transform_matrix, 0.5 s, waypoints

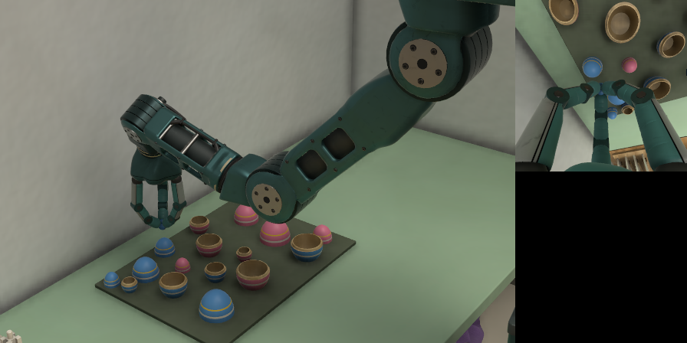R 601 -92 93, 0 0 -100, -48 88 0, 5, tips 0 -10 153, 9 5 153, -11 6 152. Base. Camera -201 954 869, 44 -77 -46, -88 -48 -3
matrix: -0.878 -0.478 0.001 0.601 -0.478 0.878 -0.003 -0.092 0.001 -0.003 -1.000 0.093; gripper: 0.005; thumb: 0.000 -0.010 0.153; index: 0.009 0.005 0.153; middle: -0.011 0.006 0.152
base: 0.000 0.000 0.000

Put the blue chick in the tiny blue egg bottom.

matrix: -0.857 -0.515 0.001 0.602 -0.515 0.857 -0.003 0.012 0.001 -0.003 -1.000 0.089; gripper: 0.000; thumb: 0.000 -0.007 0.150; index: 0.003 0.002 0.150; middle: -0.007 0.003 0.150
